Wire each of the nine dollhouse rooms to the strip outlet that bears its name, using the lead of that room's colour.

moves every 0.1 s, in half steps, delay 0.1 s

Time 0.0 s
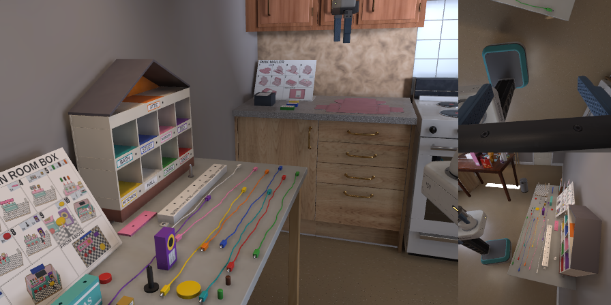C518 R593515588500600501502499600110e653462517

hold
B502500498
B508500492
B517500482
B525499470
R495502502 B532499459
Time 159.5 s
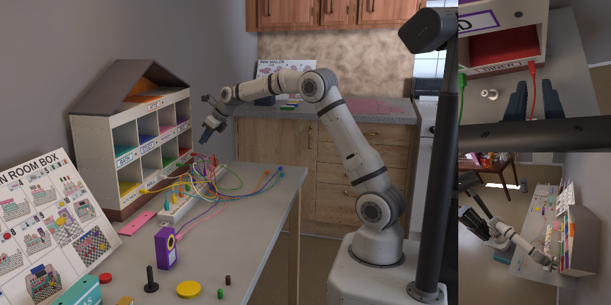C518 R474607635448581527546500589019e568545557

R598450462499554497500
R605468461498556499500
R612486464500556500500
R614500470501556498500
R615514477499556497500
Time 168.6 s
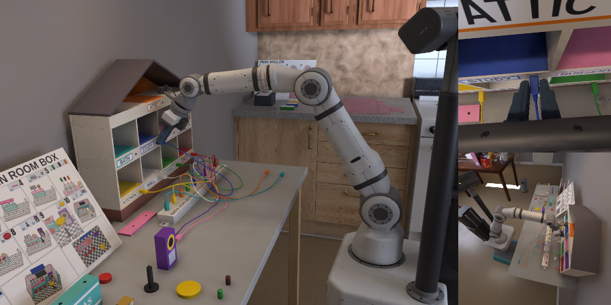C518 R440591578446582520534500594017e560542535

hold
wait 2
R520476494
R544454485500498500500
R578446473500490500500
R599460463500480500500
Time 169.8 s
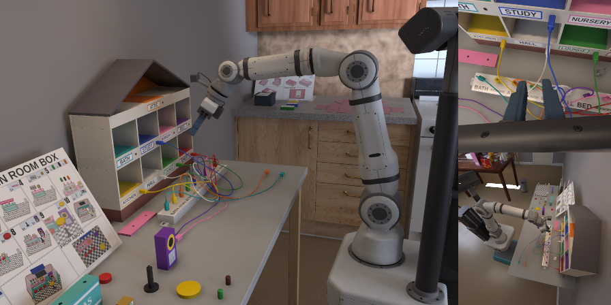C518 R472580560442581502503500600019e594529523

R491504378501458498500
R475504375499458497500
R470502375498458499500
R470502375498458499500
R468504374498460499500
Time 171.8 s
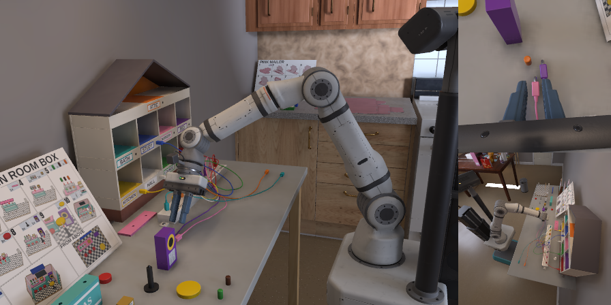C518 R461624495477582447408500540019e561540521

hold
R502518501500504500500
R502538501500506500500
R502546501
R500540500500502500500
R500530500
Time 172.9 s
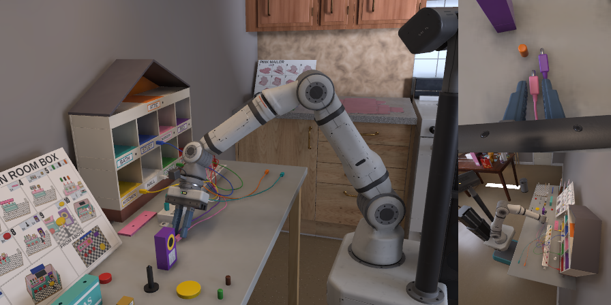C518 R461635495476582448410500543019e557542521

hold
R500500500
hold
hold
hold
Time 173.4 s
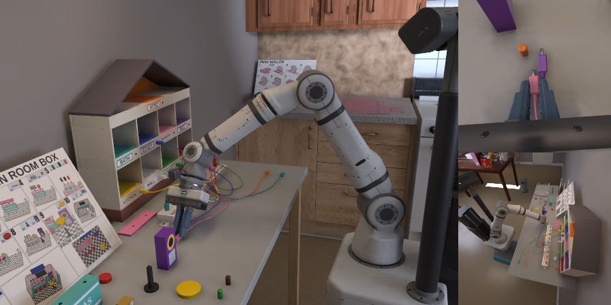C518 R462635495475582448410500543011e557542521

R500470500
R500436500500502500500
R500400500500508500500
R500382500500516500500
R500372500500524500500
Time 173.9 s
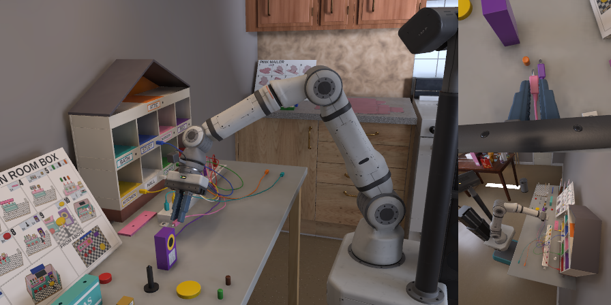C518 R461620495474582449411500546011e562539520

R500372500500530500500
R502376510500532500500
R506382527500534500500
R517404560500534500500
R526432590500534500500
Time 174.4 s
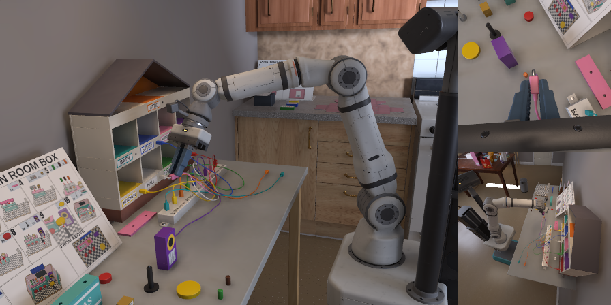C518 R463588499460582459428500569011e577533519

R532464610500534500500
R533486618500534500500
R534498620500534500500
R535500623502532501500
R535500623503532499500
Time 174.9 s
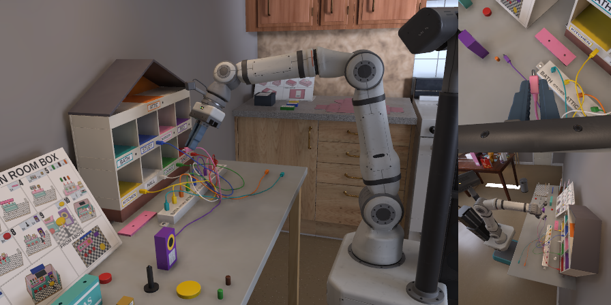C518 R472581532448581473454500589011e592530522

R535500623501534498500
R531500623501534498500
R525500625502534501500
R514500627502534501500
R505500627501534498500
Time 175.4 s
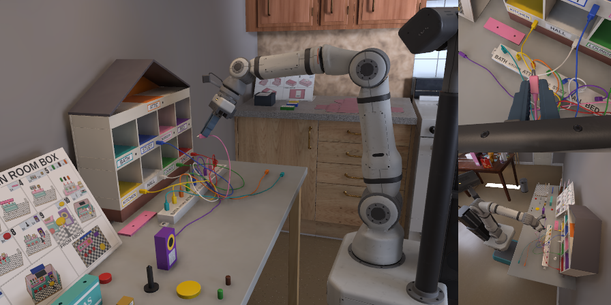C518 R480580564443582490483500599011e595529525

R494502627501534498500
R482506625502534501500
R461514618502534501500
R442524606500534500500
R426536583500534500500
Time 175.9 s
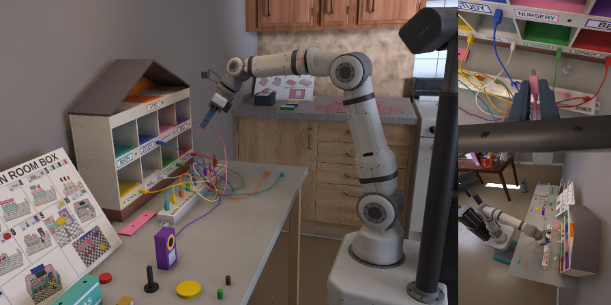C518 R475582593443582506511500599011e586532534

R421542559502532501500
R432536535502526501500
R447528520502520501500
R473514508
R489504500
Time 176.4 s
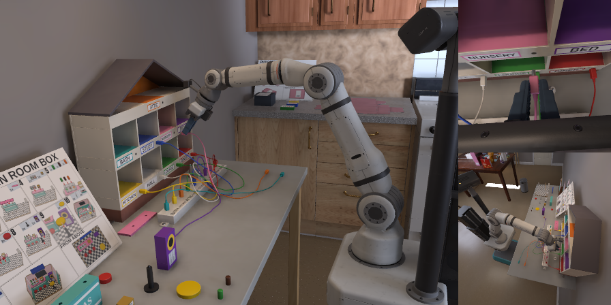C518 R458591605446582519534500594011e569540543

hold
R500500500500500500500
hold
R497500503
R490496509
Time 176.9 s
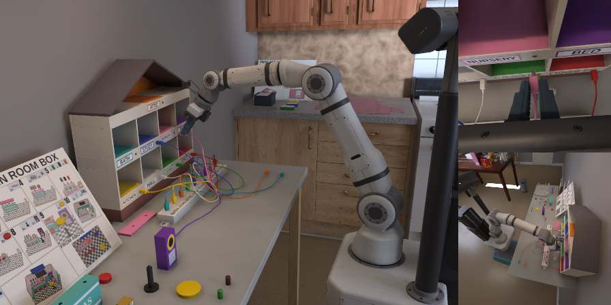C518 R458591605446582520534500594011e568540543

R484498512
R482500512
R482500507
R480498506
R480500506
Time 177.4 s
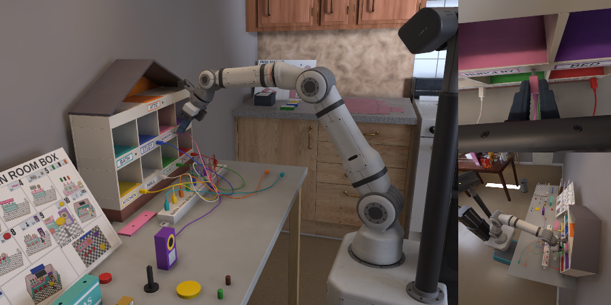C518 R454591607446582520534500594011e564543546

R477500507
R476502509
R476502509
R479502508
hold
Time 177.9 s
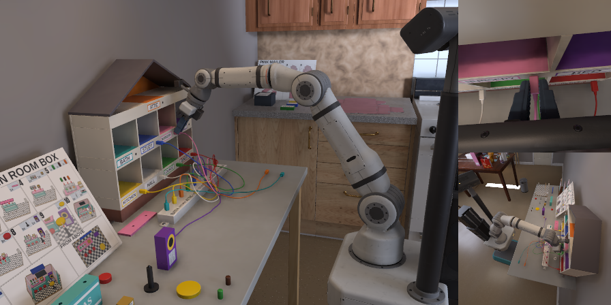C518 R452590608448583519534500594011e560546548

hold
R489502504
R500502500
R503502499
hold
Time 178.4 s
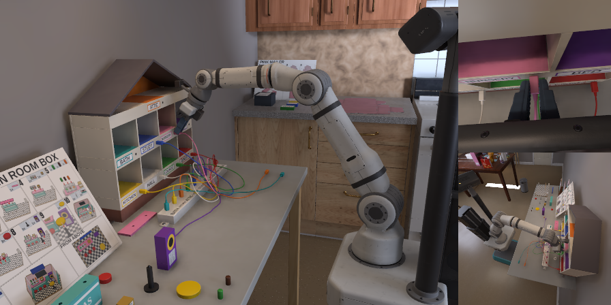C518 R452591608446582520534500594011e562545547

hold
R500500500500500500510
R500500500500500500508
hold
hold
hold
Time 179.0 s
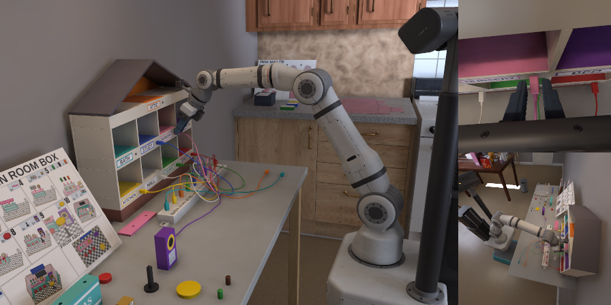C518 R452591608446582520534500594019e562544547

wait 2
R518476493
R544456485500502500500
R578446471500514500500
R602458462500528500500
R616476460501542498500
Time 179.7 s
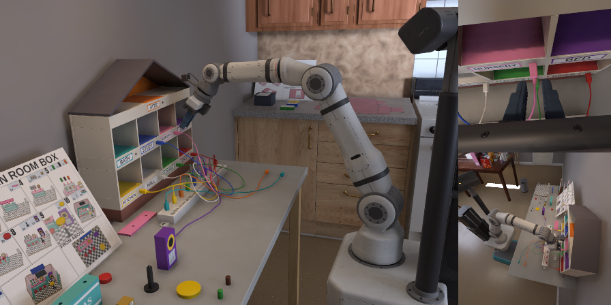C518 R460584605446582522538500593019e570539542

R622494462501550498500
R621514473498554499500
R623526484498556499500
R623540500499556497500
R618550511499556497500
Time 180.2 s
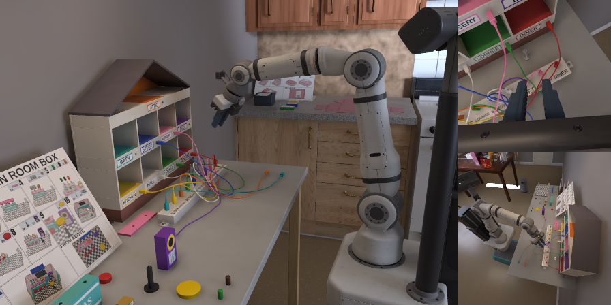C518 R495584597462582544577501564019e598529524

R614556520501556498500
R613558526501558498500
R613560526499558497500
R611560525499556497500
R609562524501556498500
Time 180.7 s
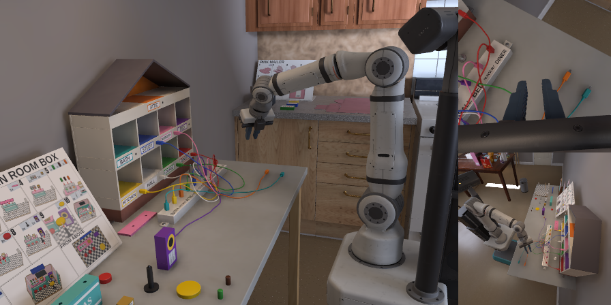C518 R521598602486582556597500524019e606528520

R605568525501556498500
R587578521498558499500
R568582515498556499500
R538572508501546498500
R516556503501532498500
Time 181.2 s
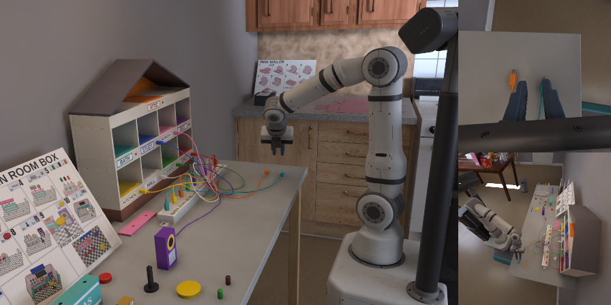C518 R547618607517582554595500470019e601529524

R502530501501518498500
R500510500500506500500
hold
hold
hold
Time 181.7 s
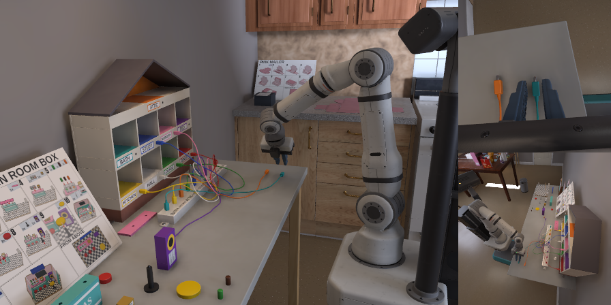C518 R548624608523582552591500460019e597529527

R500500500
R500510500
R500530500
R498542499
R500544500
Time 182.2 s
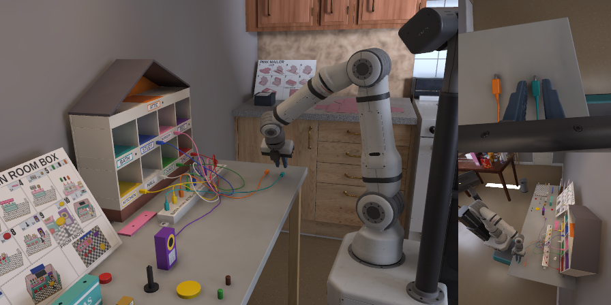C518 R548628608523582552591500460019e596529528

R500536500
R500526500
R500514500
R500506500
R500502500
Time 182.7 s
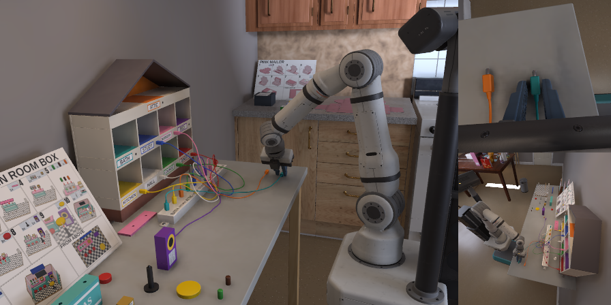C518 R548635608523582552591500460019e592530531

hold
R500500500500500500481
hold
hold
hold
hold
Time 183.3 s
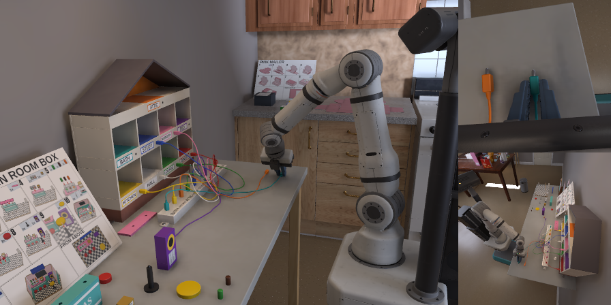C518 R547635608523582552591500460011e592530531

hold
R500468500
R499432497500498500500
R490400489500490500500
R475388478500480500500
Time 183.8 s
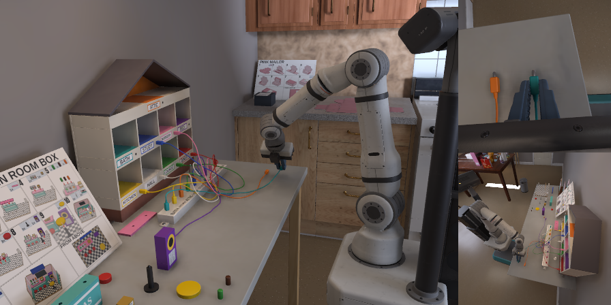C518 R547626607522582553592500461011e595530528

R453396457500470500500
R437412439500462500500
R423432427500460500500
R415444421498460499500
R411452419498458499500
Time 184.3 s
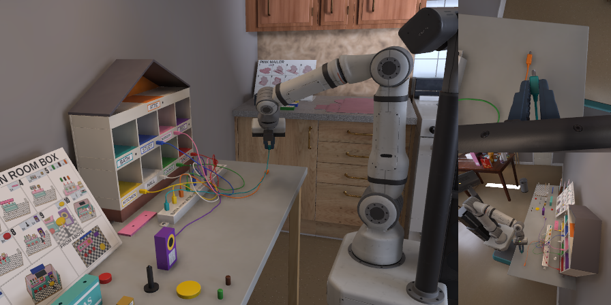C518 R533602593506582557599500490011e608528518

R410452416500458500500
R410452416499458502500
R410452416499460502500
R409454418499460502500
R408454417500458500500
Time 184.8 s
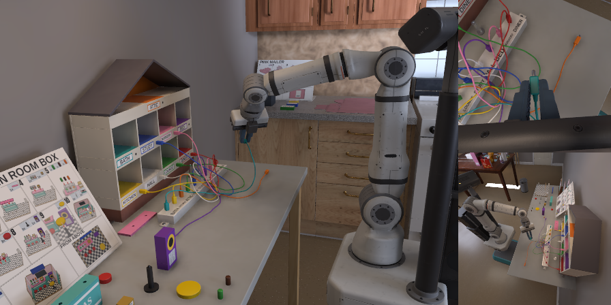C518 R509589571485582555596500527011e608528518

R402462419500458500500
R396470423500458500500
R391478430497460501500
R387486434497460501500
R380498440499458502500
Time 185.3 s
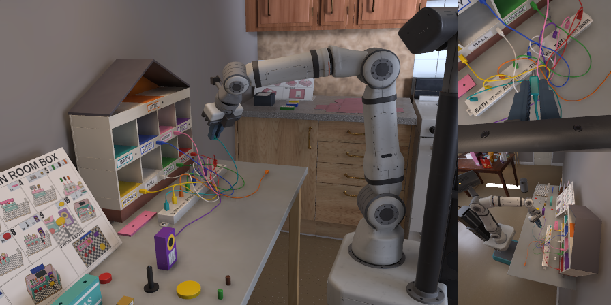C518 R481580549465582545578500562011e594529519

R377506447499458502500
R375516462500458500500
R374526479500458500500
R381538497499460502500
R393544514499462502500
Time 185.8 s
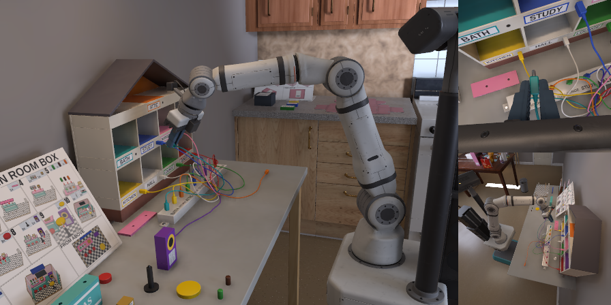C518 R452583540452583530553499585011e575534519

R419538521499468502500
R443530521499476502500
R473518512501486503500
R490508507
hold
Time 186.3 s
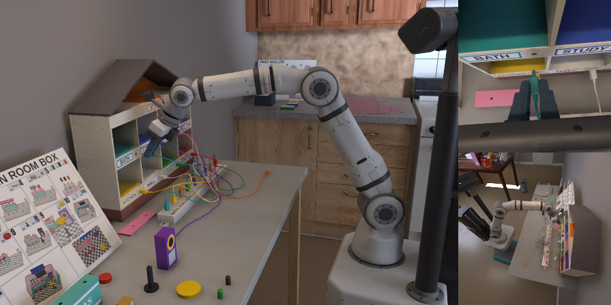C518 R437591544446582519533500594011e561540523

hold
R500500500
hold
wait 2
R491498505
R483498510
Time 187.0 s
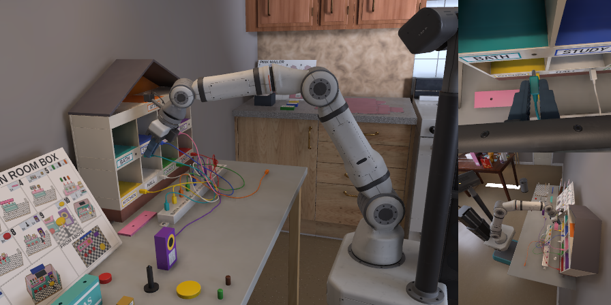C518 R436590544446582519533500594011e560541523

R480500511
R481500509
R482498507
R480500506
R480500506
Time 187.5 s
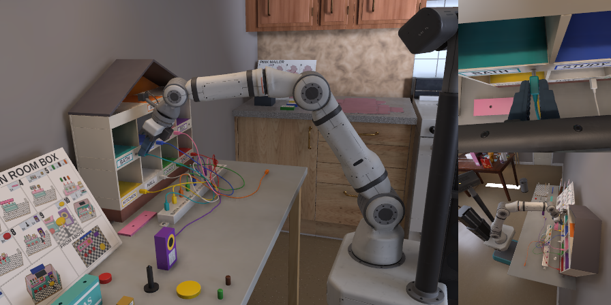C518 R431591546446582519533499594011e555544524

R480498506
R480498506
R482498505
hold
hold
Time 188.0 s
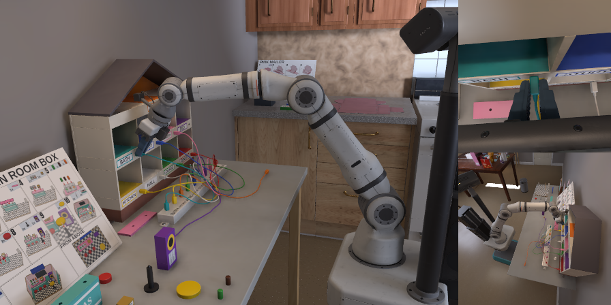C518 R429591547448583519534499594011e552546525

R493498501
R503498499
R503498497
R503498497499500502500
hold
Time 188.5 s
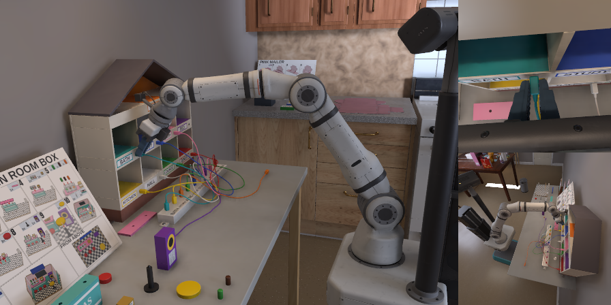C518 R429591547446582519533500594011e553545524

hold
R501498498500500500510
R501500498500500500508
hold
hold
R500500500
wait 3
R520476494
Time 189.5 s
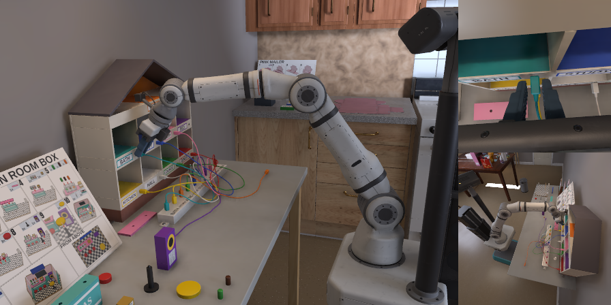C518 R429591547446582519533500594019e553545524

R544454485500498500500
R578446471500488500500
R602458462498476499500
R615474453498462499500
R613486443500454500500
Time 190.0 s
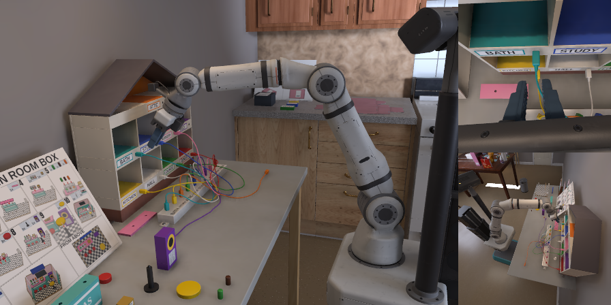C518 R443582541445582514525500597019e568536522

R586498420500450500500
R554500397499448497500
R516502380499448497500
R487502376499448497500
R470508375498448499500
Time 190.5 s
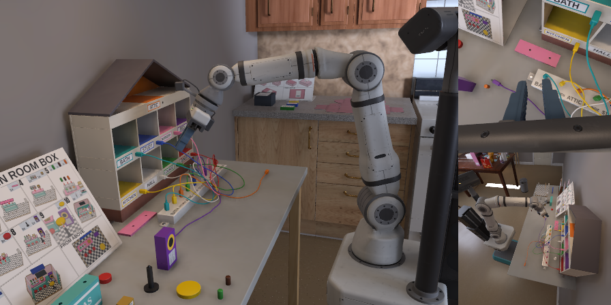C518 R462580519444582490482500598019e588530519

R467522378498448499500
R471554397500448500500
R479588423500448500500
R488614458498448499500
R495624482498448499500
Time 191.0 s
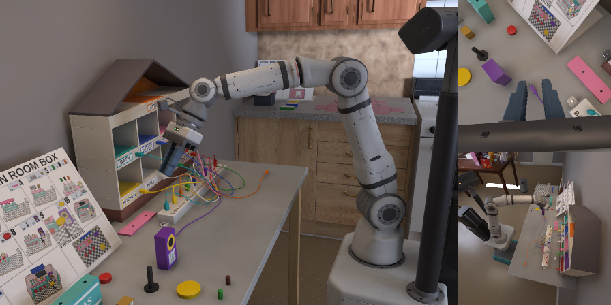C518 R456591492455583466440500580019e575534516

R497622497497450501500
R500610500497452501500
R502586501500460500500
R499560502500470500500
R500530500500484500500
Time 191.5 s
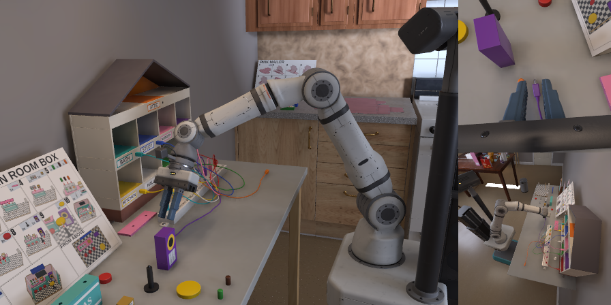C518 R455620489474582449412501547019e559541518

R500510500500494500500
hold
hold
R500518500500504500500
R500538500501506503500
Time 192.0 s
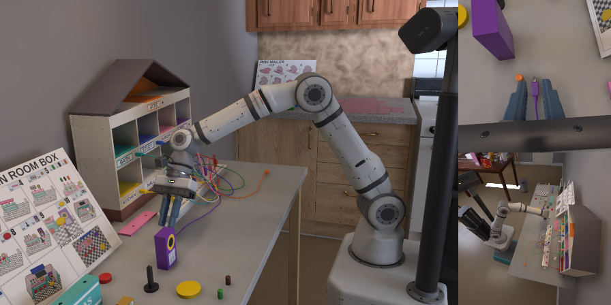C518 R455624489477582448408501540019e555543519

R498546499
R500540500
R500530500
R500520500
R500510500
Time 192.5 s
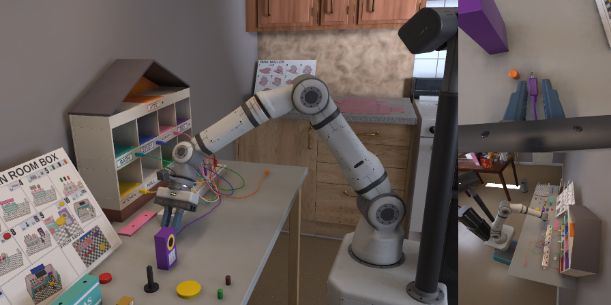C518 R455634489475582448410499543019e552545518

R502504501
hold
R500500500
R498500499500500500481
hold
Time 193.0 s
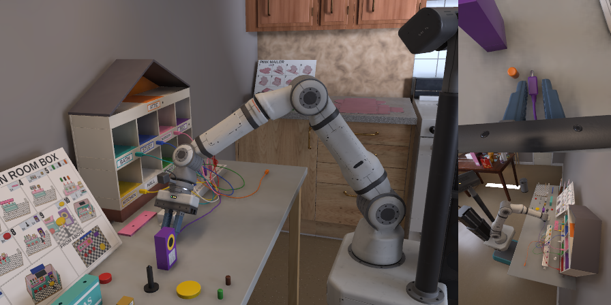C518 R455635489475582448410499543019e552545518

R500498500
hold
hold
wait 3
R500470500
R500434500500502500500
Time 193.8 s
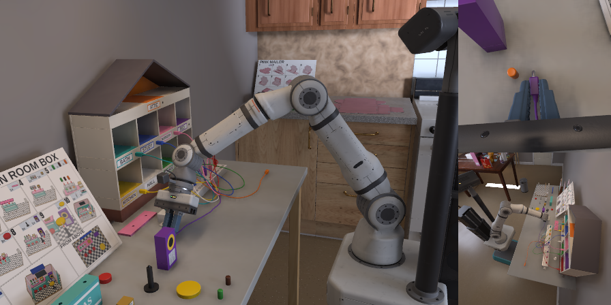C518 R455635489475582448410499543011e552545518

R502400501500508500500
R500384500498514499500
R500374500500518500500
R500374500500524500500
R501374507500526500500
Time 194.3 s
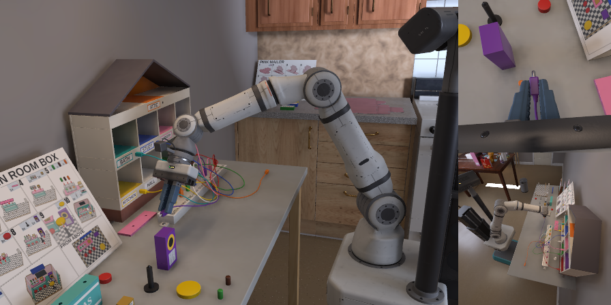C518 R455610490471582451414500551011e562539518

R506380520500526500500
R517400551500526500500
R527426582500528500500
R536458606500526500500
R539484614500526500500
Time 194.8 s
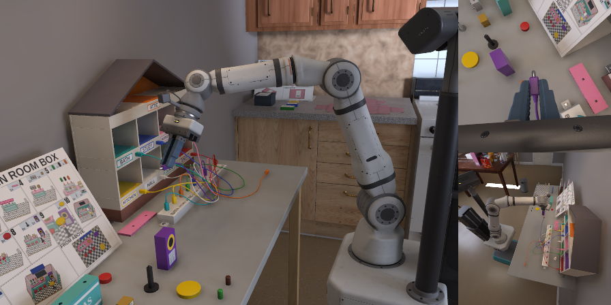C518 R458582499460582459429500570011e575534519

R541498619500526500500
R541502619500528500500
R541502619501528498500
R541500619501526498500
R540500621500526500500
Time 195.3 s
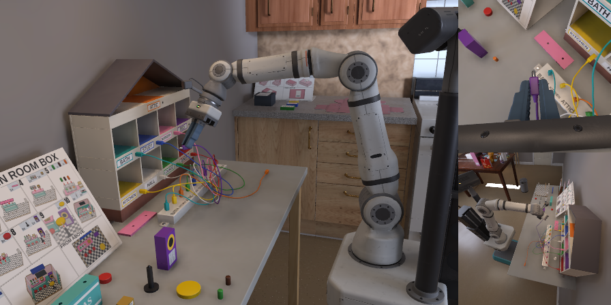C518 R469580530451582469447500585011e587530524

R541500619500528500500
R541502619503528499500
R540502621503526499500
R539500620500526500500
R536500621500528500500
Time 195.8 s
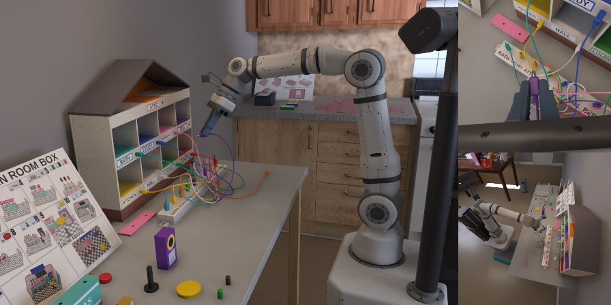C518 R481580565445582483471500596011e593530528

R529500622503528499500
R524500624503526499500
R514502627500526500500
R508502626500528500500
R501502625500528500500
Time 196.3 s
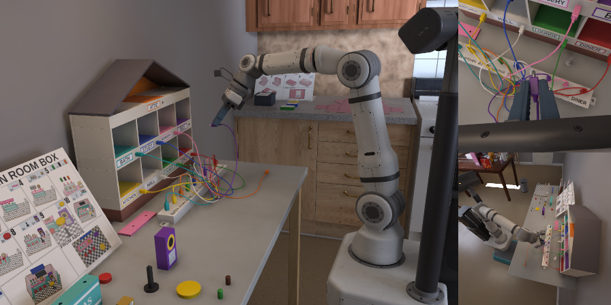C518 R487580594442582495493501600011e590531534

R495504625500526500500
R479512622502526501500
R458522610502528501500
R436534585503528499500
R424540563500526500500
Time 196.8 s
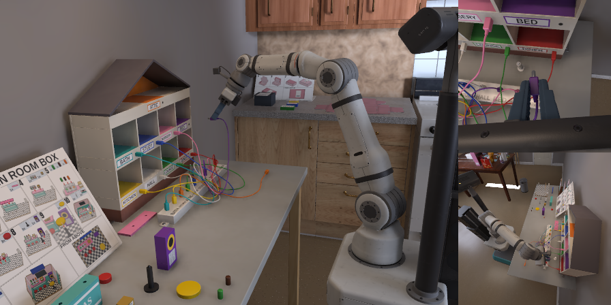C518 R483583626443582509517501598011e579538551

R431534537500522500500
R449524521502516501500
R473512506502508501500
hold
hold
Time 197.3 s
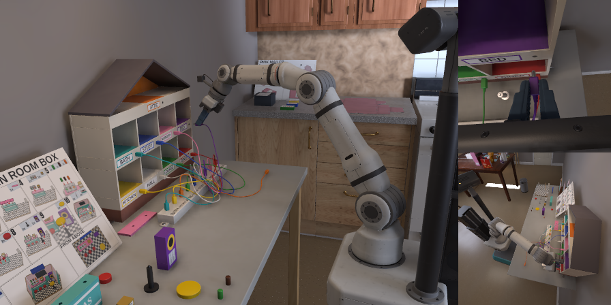C518 R469590636446582519534500594011e567547559

hold
hold
R492502508
R484502512
R481504513
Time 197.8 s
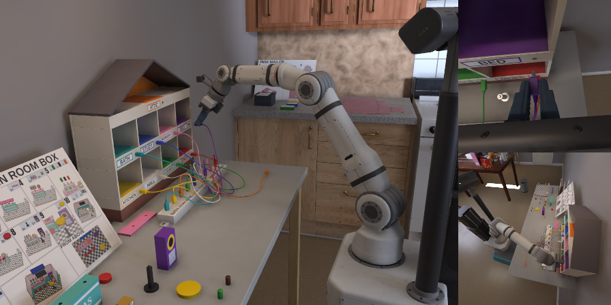C518 R467591637446582519534500594011e565548560

R483500508
R482498505
R478500505
R477502507
R477500507
